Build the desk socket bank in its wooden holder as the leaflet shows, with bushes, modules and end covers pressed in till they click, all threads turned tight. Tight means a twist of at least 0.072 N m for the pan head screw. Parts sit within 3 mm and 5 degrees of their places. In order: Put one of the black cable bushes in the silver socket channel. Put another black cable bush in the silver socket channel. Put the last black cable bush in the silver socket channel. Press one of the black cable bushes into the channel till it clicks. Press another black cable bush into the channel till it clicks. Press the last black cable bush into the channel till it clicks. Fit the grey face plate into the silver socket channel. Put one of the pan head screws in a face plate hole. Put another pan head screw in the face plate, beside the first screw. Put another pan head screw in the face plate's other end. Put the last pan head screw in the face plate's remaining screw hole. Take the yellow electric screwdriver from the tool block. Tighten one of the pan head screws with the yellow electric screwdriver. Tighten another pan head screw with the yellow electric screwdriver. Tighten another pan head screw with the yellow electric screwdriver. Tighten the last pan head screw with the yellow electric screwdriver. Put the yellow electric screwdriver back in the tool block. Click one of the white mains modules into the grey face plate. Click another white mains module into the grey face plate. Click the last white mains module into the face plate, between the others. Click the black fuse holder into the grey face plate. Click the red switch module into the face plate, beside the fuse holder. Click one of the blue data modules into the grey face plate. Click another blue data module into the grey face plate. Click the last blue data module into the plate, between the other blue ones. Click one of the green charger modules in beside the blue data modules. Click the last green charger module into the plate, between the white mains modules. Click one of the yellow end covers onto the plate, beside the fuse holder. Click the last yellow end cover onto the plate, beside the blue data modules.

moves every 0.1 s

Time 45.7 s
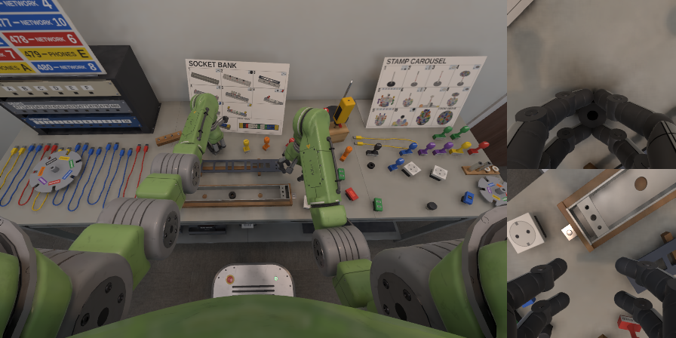C561 R540668342499600500414499552045t519470647i518530647m482530646r482470646e550623267 L462694385500600500572500430000t519509647i518494648m482494647r482508647e457613310

Lt500489495i500517492m500518492r500486493
Li500515493m500515493
Li500511494
hold
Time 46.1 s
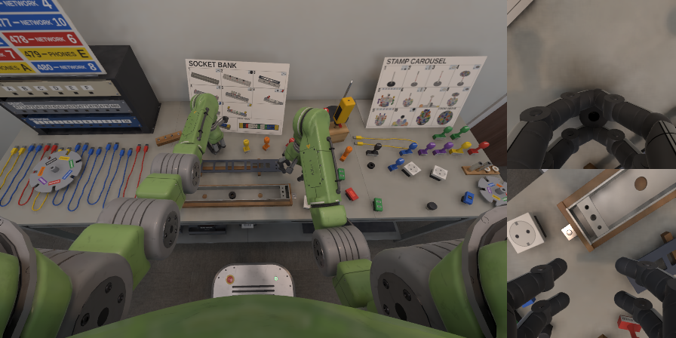C561 R540668342499600500414499552045t519470647i518530647m482530646r482470646e550623267 L462694385500600500572500430000t519505646i518499646m482498646r482505646e457613310

hold
hold
hold
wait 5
L500496499
